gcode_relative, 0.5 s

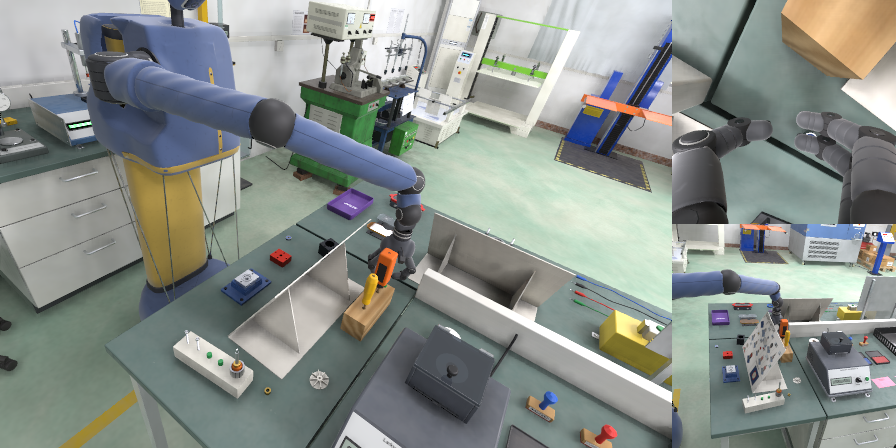R 957 110 26, -1 0 -100, -85 -52 0, 26, tips 0 -25 158, 15 24 160, -15 24 160. Base. Camera 1223 -786 826, -40 72 -57, 80 57 15

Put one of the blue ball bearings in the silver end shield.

G91 G1 X-42.1 Y0.9 Z-0.9 A0.0 B0.0 C0.0 S26.1
